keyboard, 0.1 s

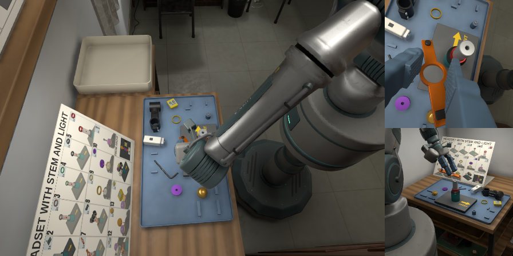R 34 633 292, -1 83 55, 100 -4 9, 37. Camera 801, 3 88 48, 100 -3 0

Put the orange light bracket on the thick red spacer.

> d3 r2 w9 i3 q7 j1 x11
